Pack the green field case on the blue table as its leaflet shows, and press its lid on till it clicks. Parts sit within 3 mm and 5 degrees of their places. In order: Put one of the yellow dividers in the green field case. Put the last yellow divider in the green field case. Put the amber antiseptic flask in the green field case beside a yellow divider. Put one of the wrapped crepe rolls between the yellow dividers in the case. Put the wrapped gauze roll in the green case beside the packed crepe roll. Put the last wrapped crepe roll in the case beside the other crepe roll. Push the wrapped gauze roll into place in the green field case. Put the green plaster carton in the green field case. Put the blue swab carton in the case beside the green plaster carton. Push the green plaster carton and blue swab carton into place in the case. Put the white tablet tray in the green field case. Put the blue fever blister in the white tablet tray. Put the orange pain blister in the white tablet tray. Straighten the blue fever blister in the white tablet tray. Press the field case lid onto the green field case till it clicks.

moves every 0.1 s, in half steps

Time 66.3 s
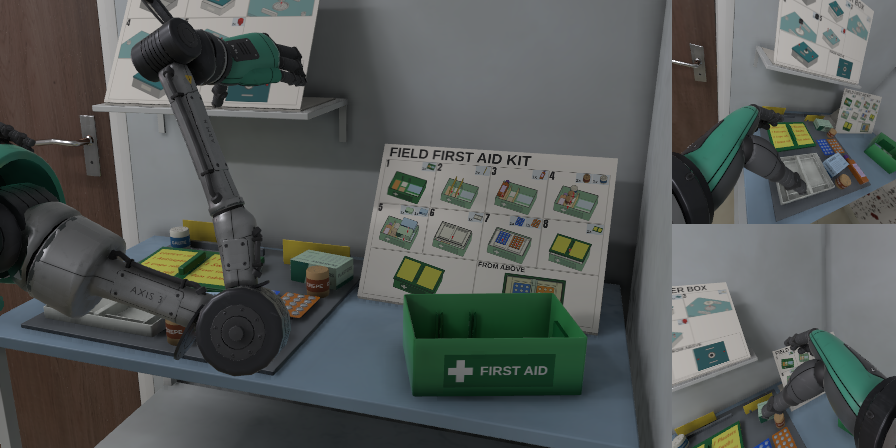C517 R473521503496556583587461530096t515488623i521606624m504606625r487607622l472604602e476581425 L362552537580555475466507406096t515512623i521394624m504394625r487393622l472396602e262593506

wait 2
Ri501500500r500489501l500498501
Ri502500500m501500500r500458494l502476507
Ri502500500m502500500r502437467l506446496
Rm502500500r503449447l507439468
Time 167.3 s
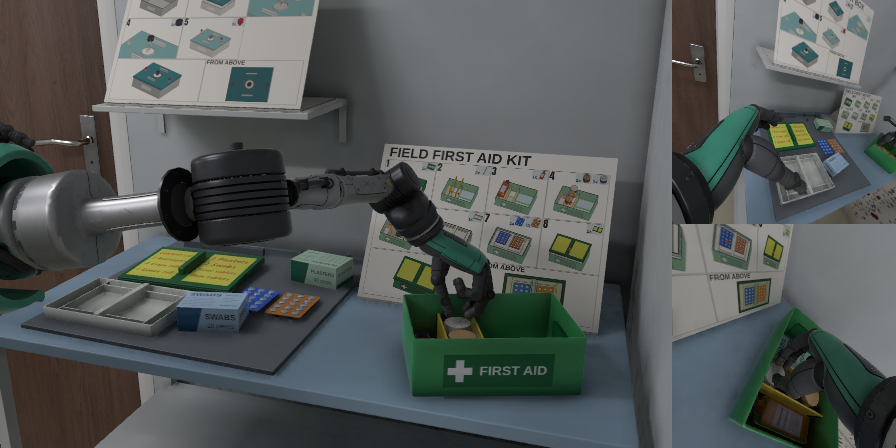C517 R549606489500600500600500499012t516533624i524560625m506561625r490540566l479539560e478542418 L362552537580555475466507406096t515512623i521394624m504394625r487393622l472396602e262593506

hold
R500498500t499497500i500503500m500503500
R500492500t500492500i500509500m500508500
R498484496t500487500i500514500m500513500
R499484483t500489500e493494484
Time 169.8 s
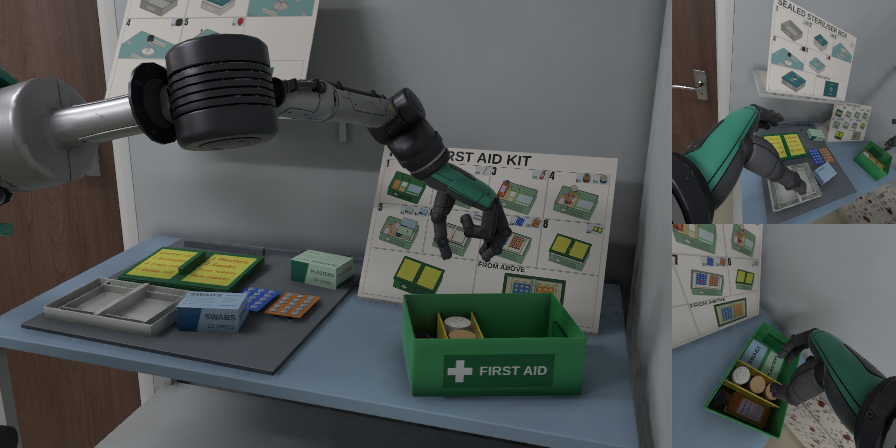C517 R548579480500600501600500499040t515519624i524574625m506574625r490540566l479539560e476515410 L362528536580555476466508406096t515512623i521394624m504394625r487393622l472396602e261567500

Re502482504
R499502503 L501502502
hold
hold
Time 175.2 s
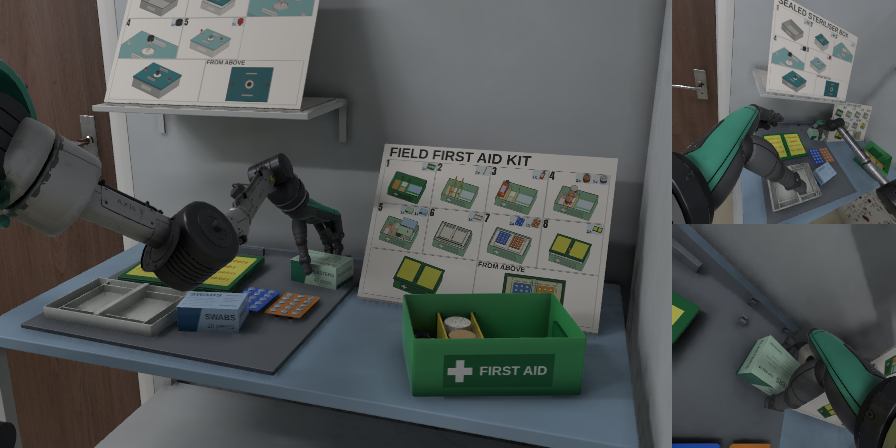C517 R494612563522597486551500586077t515500625i524592625m506592625r490540566l479539560e454571466 L362528537580555475466507406096t515512623i521394624m504394625r487393622l472396602e260565498

Rt500504500i500494500m500495500
Rt500504500i500494500m500495500
Rt500504500i500494500m500495500
Rt500504500i500494500m500495500
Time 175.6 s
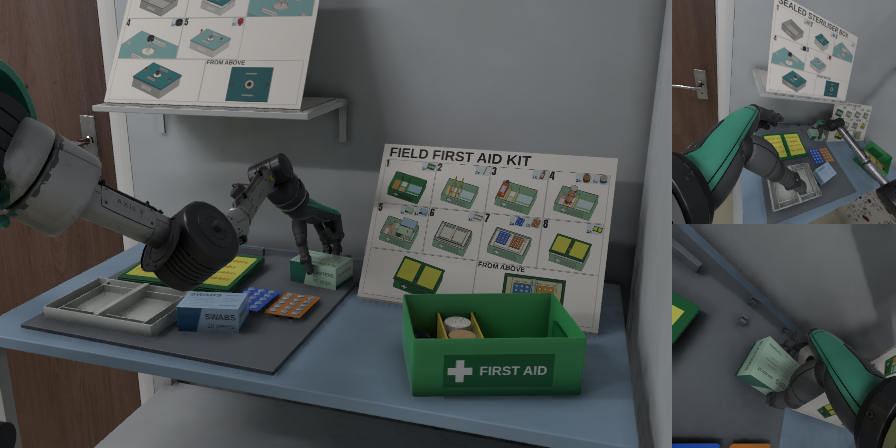C517 R494613563522597486551500586065t515505625i524585625m506586626r490540566l479539560e454571466 L362528537580555475466507406096t515512623i521394624m504394625r487393622l472396602e260565498

Rt500504500i500494500m500495500
Rt500499500i499500500m500495500
Rm500495500
Rt500504500i499498500m500499499r500500499
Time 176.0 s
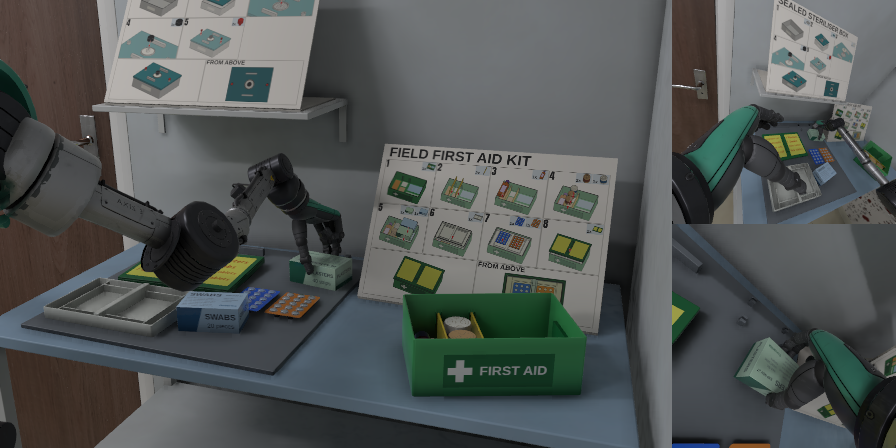C517 R494612563522597486551500586064t515504624i523583625m506582626r490540566l479539560e454571466 L362528537580555475466507406096t515512623i521394624m504394625r487393622l472396602e260565498

Rt500511500i500495500m500498499r500500497l500500498
Rt501515500i500493500m500497499l501500497
Rt501513500m500495499r500500497
Ri500493500m500494500r500500497l501501497
Rm500494499r500500497
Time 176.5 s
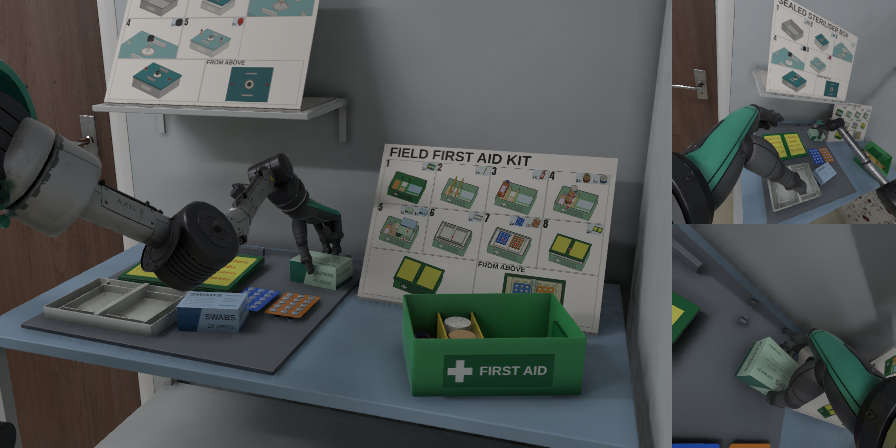C517 R494612563522597486551500586061t515507625i524582625m506583625r491540563l479539556e454571466 L362528537580555475466507406096t515512623i521394624m504394625r487393622l472396602e260565498

Rr500500497l500500498
Rr500500497l500500498
R500484500
R500456500r500501497l500501498
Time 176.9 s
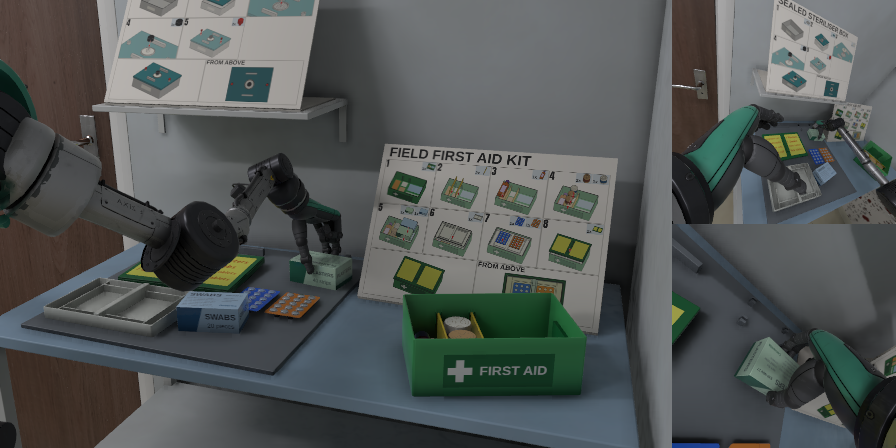C517 R494612563522597486551501586061t515506625i524582626m507582625r491540559l479540554e454571466 L362528537580555475466507406096t515512623i521394624m504394625r487393622l472396602e260565498

R503438488500492500500
R506438464500480500500
R510446443500468500500r499501499l500501499
R512452429500464500500
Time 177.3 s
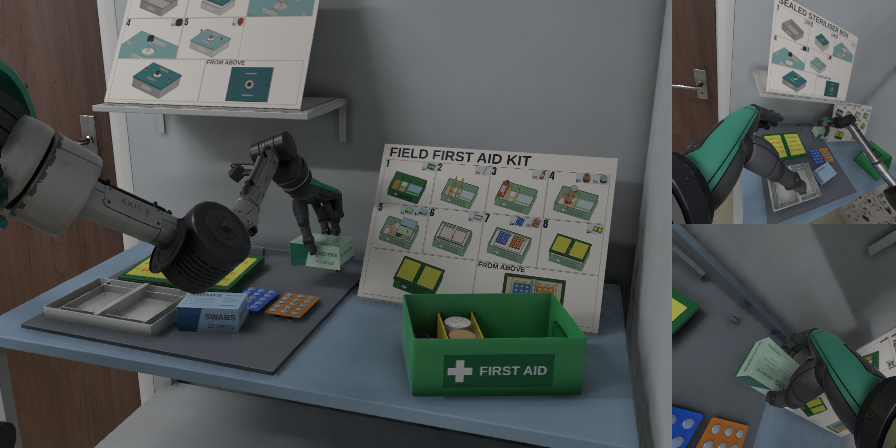C517 R495600558524597490541500591061t515506625i524582626m507582625r490541557l479541552e460570458 L362528537580555475466507406096t515512623i521394624m504394625r487393622l472396602e260565498

R514456424498464501500
R513460422498464501500r500501499l500501499
R513460422499462503500
R514458419499462503500
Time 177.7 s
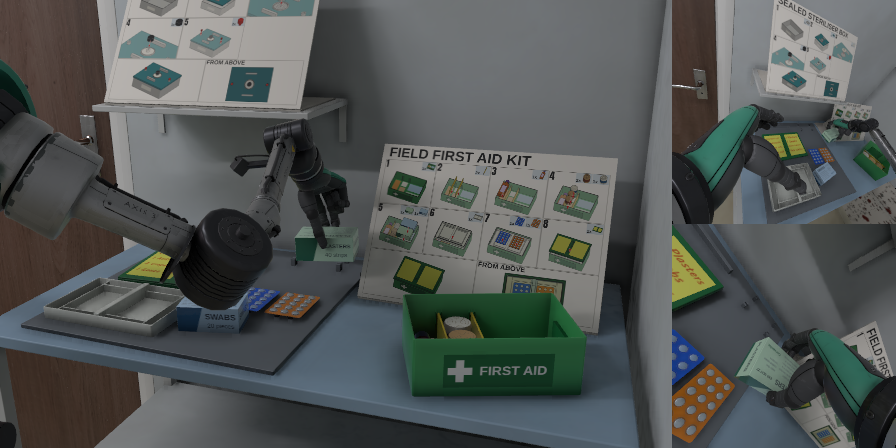C517 R498592542526596496516500599061t515506625i524582626m507582625r490542556l478542551e469567440 L362528537580555475466507406096t515512623i521394624m504394625r487393622l472396602e260565498

R516458423498462501500
R515464430498462501500
R510476449498470501500
R504488474
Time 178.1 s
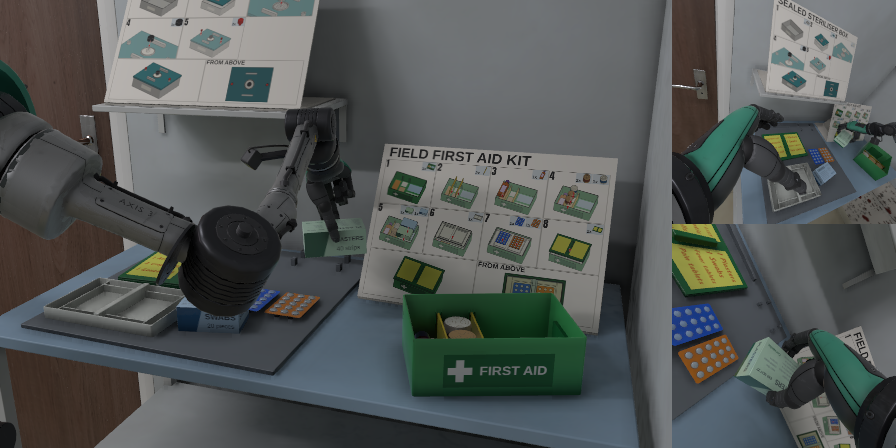C517 R501585529526596502491500600061t515506625i524582626m507582625r490542556l478542551e472562427 L362528537580555475466507406096t515512623i521394624m504394625r487393622l472396602e260565498

hold
R500500500
hold
hold
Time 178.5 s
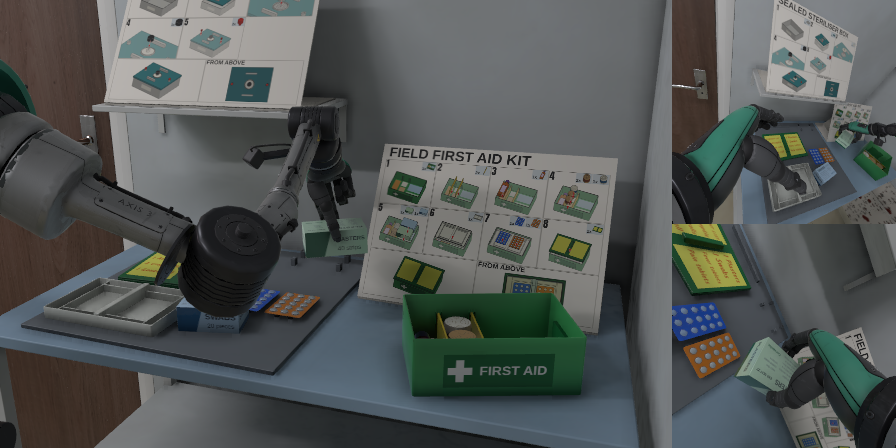C517 R501585528526597502490501599061t515506625i524582626m507582625r490542556l478542551e472562426 L362528537580555475466507406096t515512623i521394624m504394625r487393622l472396602e260565498

B500499499
B502493494
B505480485
B508465474
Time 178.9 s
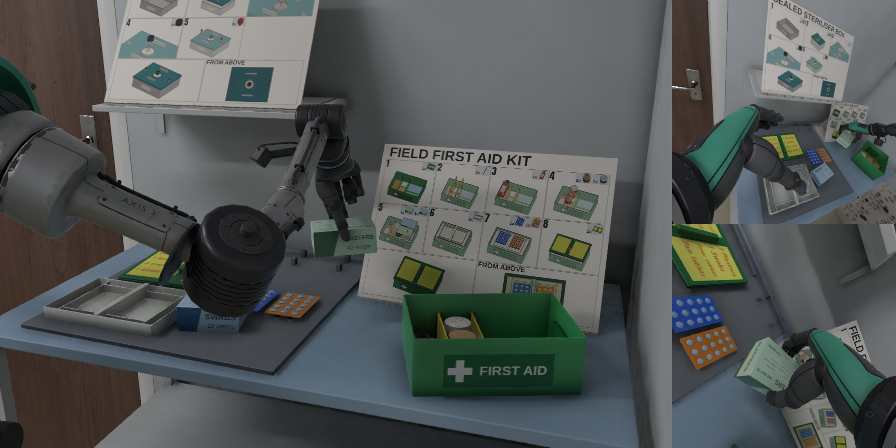C517 R507583524527596501493501600061t515506625i524582626m507582625r490542556l478542551e476562424 L368528537580554473464507407096t515512623i521394624m504394625r487393622l472396602e265565500

B510453465
B512444457
B512439454
B512438453
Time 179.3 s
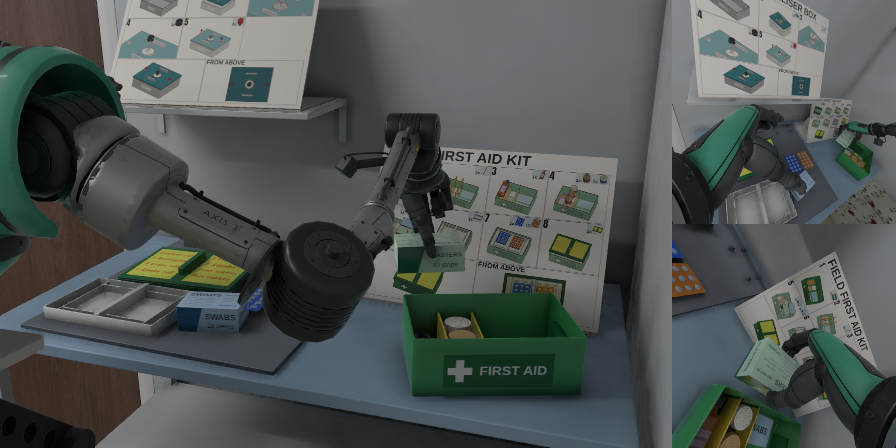C517 R543585505526597498505501600061t515506625i524582626m507582625r490542556l478542551e497562411 L407528534575555464453507412096t515512623i521394624m504394625r487393622l472396602e296565510

B512442456
B511450461
B509461470
B506474480
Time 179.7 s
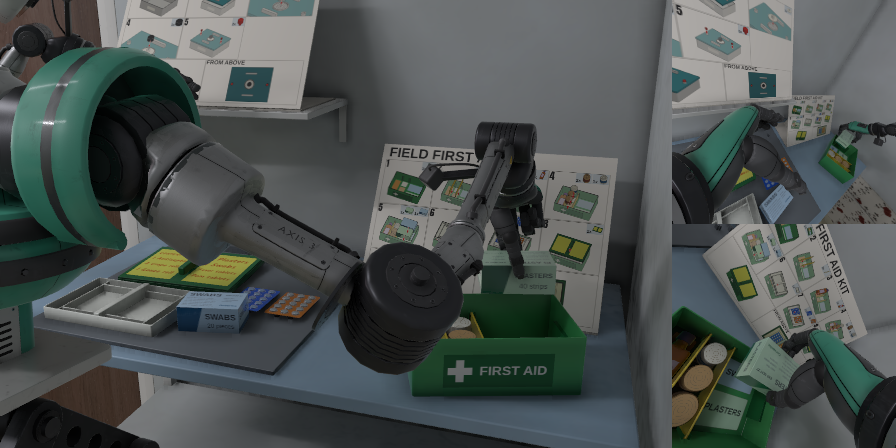C517 R570585486525597496515501599061t515506625i524582626m507582625r490542556l478542551e515562395 L437528528571555456444507417096t515512623i521394624m504394625r487393622l472396602e326565516

hold
hold
hold
hold
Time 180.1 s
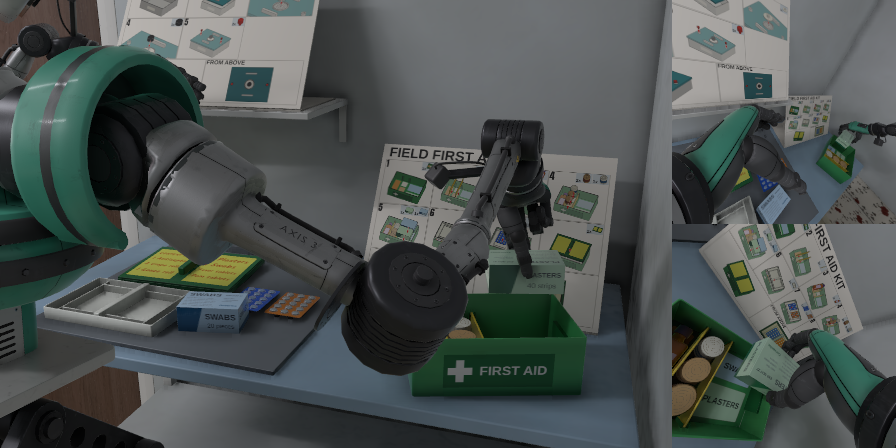C517 R570584484526597495515501599061t515506625i524582626m507582625r490542556l478542551e517562393 L437528528571555456443507418096t515512623i521394624m504394625r487393622l472396602e330565517

hold
hold
hold
hold
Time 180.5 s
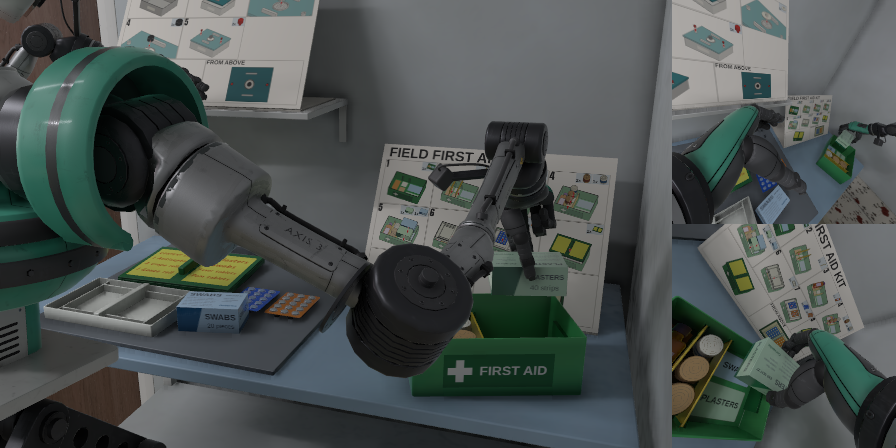C517 R571585484525597495515501599061t515506625i524582626m507582625r490542556l478542551e517562393 L438528528571555456443507418096t515512623i521394624m504394625r487393622l472396602e331565517

hold
Rt502512500i498493500m500495500r500501500
hold
R498508481500494500500
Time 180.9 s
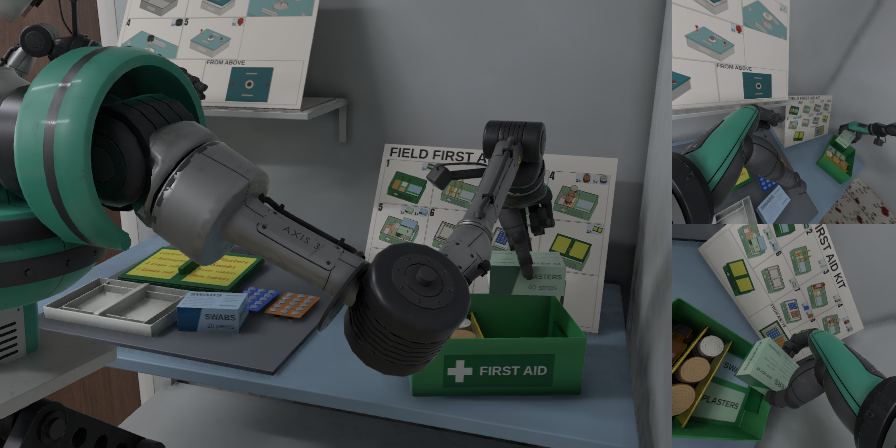C517 R571585484526597495515501599061t516506625i523582626m507582626r490543556l478542551e517562393 L438528528571555456443507418096t515512623i521394624m504394625r487393622l472396602e330565517

R491518456500486500500
R490528443500480500500
R494530452500480500500t500513499i500493499
R498524470500486500500
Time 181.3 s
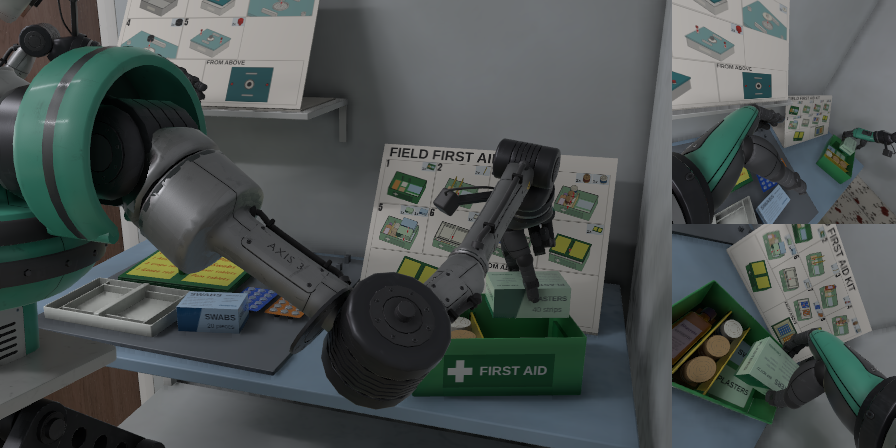C517 R569590475526597499502500600061t516506625i523582626m507582626r490543556l478542551e512567387 L438528528571555456443507418096t515512623i521394624m504394625r487393622l472396602e330565517

hold
R499504498498498501500
hold
hold
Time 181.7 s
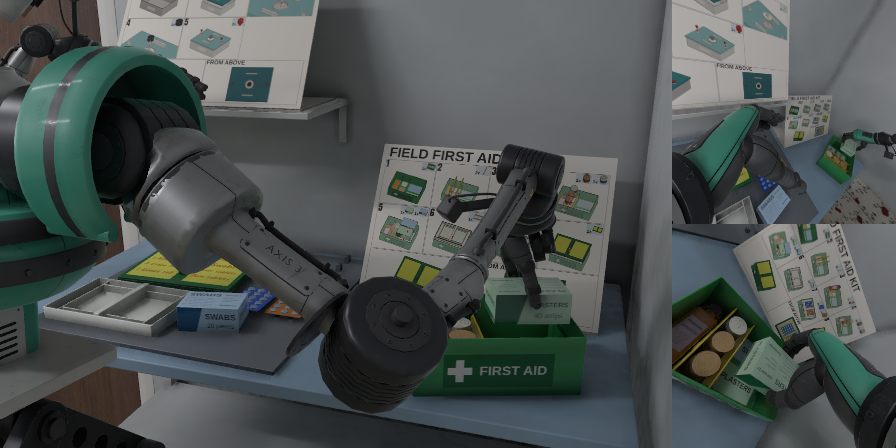C517 R569591474526597499501501600061t516506624i523582625m507582626r490543556l478542551e511567386 L438528528571555456443507418096t515512623i521394624m504394625r487393622l472396602e330565517

R501508502t499512500
R501524506500498500500
R501542506
R501554502
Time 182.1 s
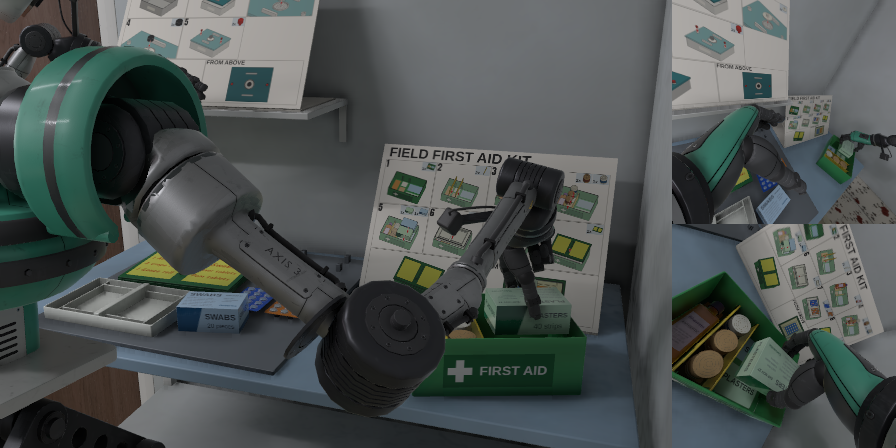C517 R569597475526597499500501600061t515506624i523582625m507582626r490543556l478542551e511568387 L438528528571555456443507418096t515512623i521394624m504394625r487393622l472396602e330565517

R499562498
R499566498
R499560498
R499550498
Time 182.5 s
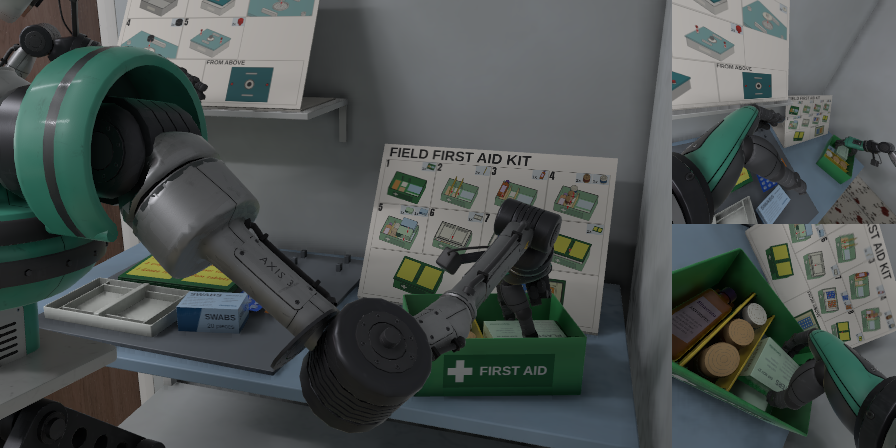C517 R569610475526597499500501600061t515506624i523582625m507582626r490543556l478542551e508572386 L438528528571555456443507418096t515512623i521394624m504394625r487393622l472396602e330565517

R499536498
R497528499
R498516501
hold
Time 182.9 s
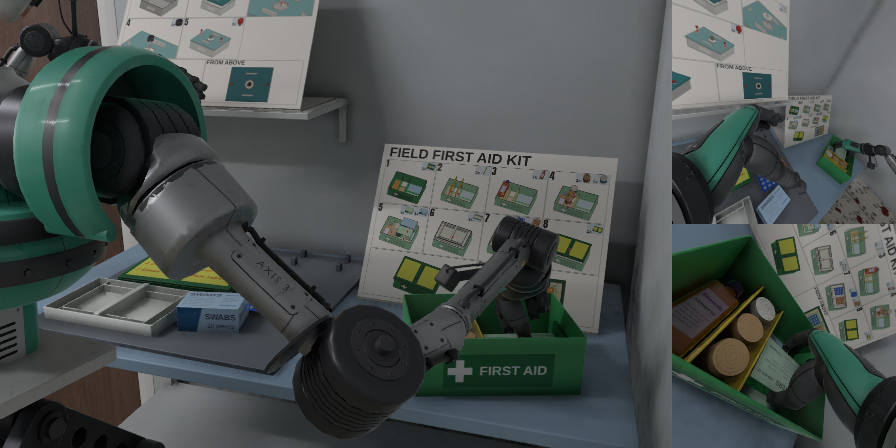C517 R569614475526597500500500600061t514506624i523581625m507582626r490543556l478542551e506574387 L438528528571555456443507418096t515512623i521394624m504394625r487393622l472396602e330565517

R500506500500500500500
hold
Rt502512500i500495500
R500504500t501506500i500498500m500498500
R500502500t500499500i500501500m500501500
R500500500
R499500498t500499500i500502500m500502500
R501498497t500498500i500502500m500502500
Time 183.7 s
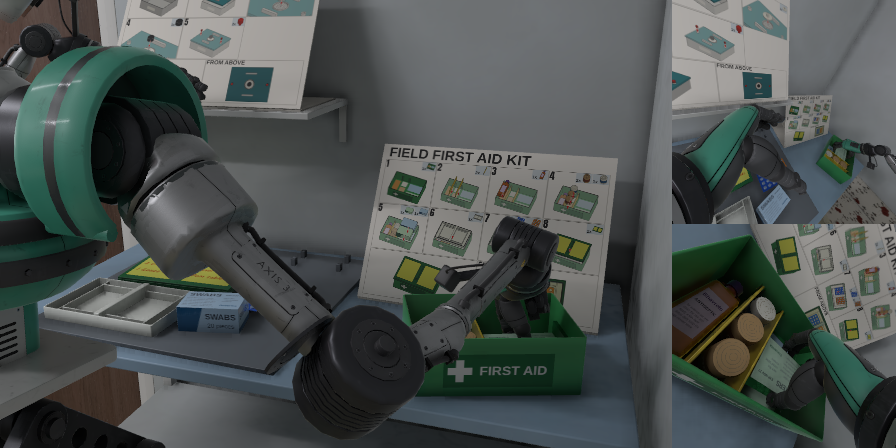C517 R569614475526597500500501600064t514504624i523583625m507583626r490543556l478542551e506574386 L438528528571555456443507418096t515512623i521394624m504394625r487393622l472396602e330565517

Rt500497500i500503500m500503500
R500494500494502501500t500495500i500508500m500508500r500498503l500500502
R497490503480506500500t501498500r500498506l501498505
R495488509471508500500t501501500r500498506l501497505
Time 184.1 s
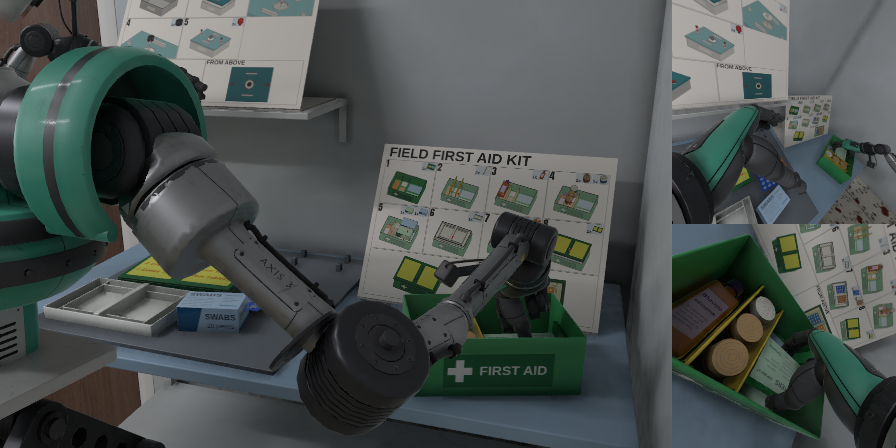C517 R569614474526596494501506600076t514500624i523590625m507591626r490541559l478542553e508573387 L438528528571555456443507418096t515512623i521394624m504394625r487393622l472396602e330565517

R496486511469510499500r500500502l501498505
R495488509467510500500r500500502l500500503
R496488506468510501500r500500502l500500502
R498490505476508500500r500499503l500500502
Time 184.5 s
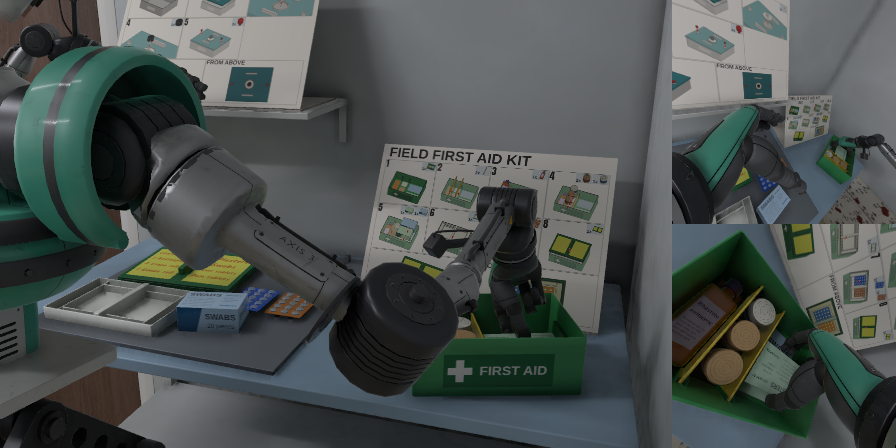C517 R568611475525592470508529595075t515502624i523592625m507592626r490541563l479540558e515566394 L438528528571555456443507418096t515512623i521394624m504394625r487393622l472396602e330565517

R499494503r500500502
Rr500500502
hold
Rt500501500i500499500l500499500
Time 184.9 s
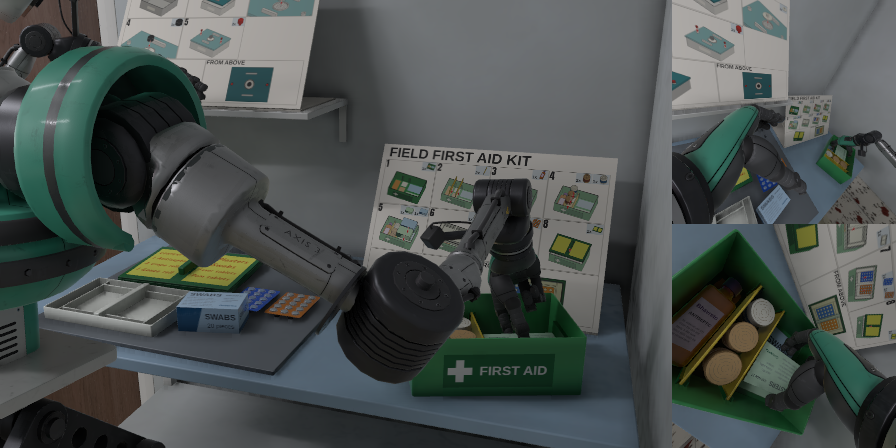C517 R568610475524591465510533594075t515502624i523592625m507592626r490540565l479540559e516565396 L438528528571555456443507418096t515512623i521394624m504394625r487393622l472396602e330565517

R501500497t500507500i500494500m500494500
R500500496t500512500i500488500m500489500
R500500491t500511500m500488500
R500500491t500505500i500498500m500499499
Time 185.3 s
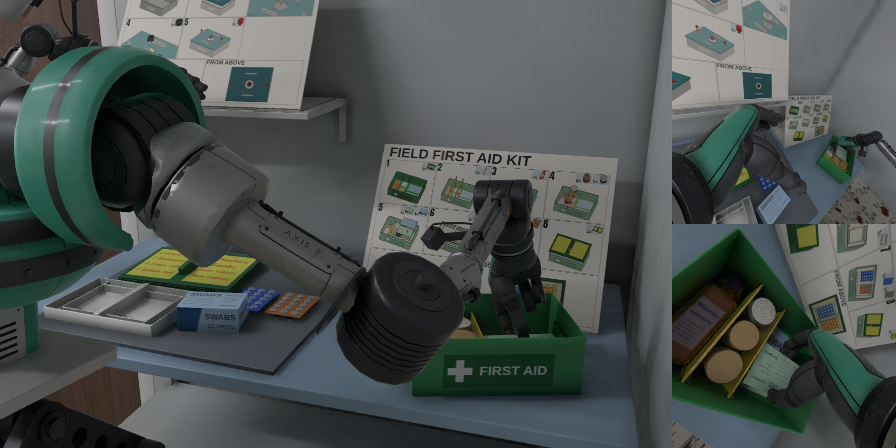C517 R568610474524591465510533594055t515512624i523582625m507583626r490540566l478539559e516565395 L438528528571555456443507418096t515512623i521394624m504394625r487393622l472396602e330565517

R500500491i500499500m500498499
R500500489i500499500m500498500
R500502489t500505500i500495500m499494500r500500499l501501499
R500500491t500510499i500494499m499493499r500500497l501500497
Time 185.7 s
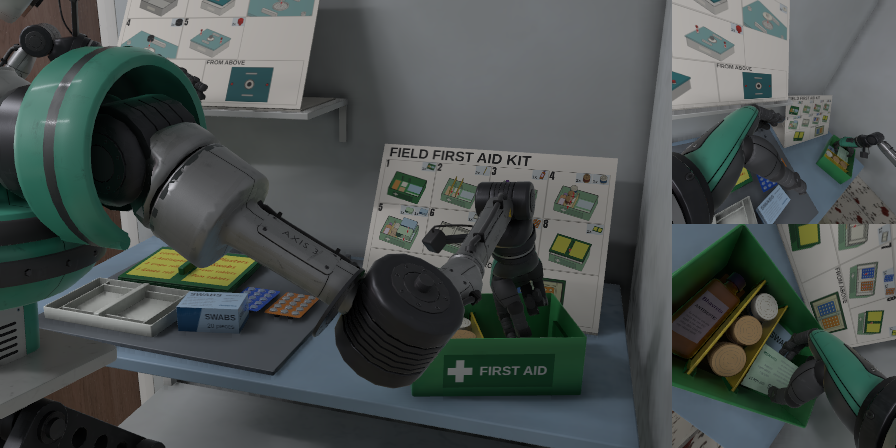C517 R568611472524591465510533594051t515513624i523580625m507580625r490540566l479539559e516565394 L438528528571555456443507418096t515512623i521394624m504394625r487393622l472396602e330565517

R499502492t500511499i500493500m500494499l501500497
R499500494t500497500i500502500m500502500r500500502l500500501
R500500496r500500502l500500502
hold
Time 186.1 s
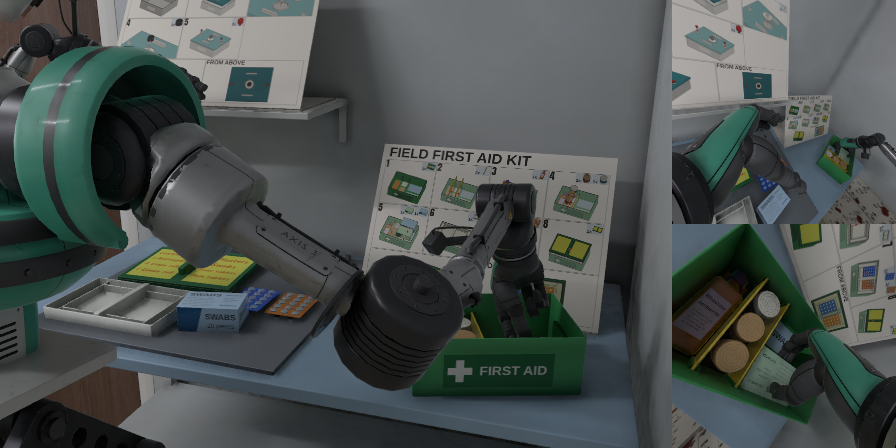C517 R568611471524591465510533594046t515517624i523578625m506578625r491540565l479539559e515565393 L438528528571555456443507418096t515512623i521394624m504394625r487393622l472396602e330565517

Rr500500501l500500501
hold
hold
R501474506t500497500i500503500m500503500
R499446513t500491500i500509500m500509500
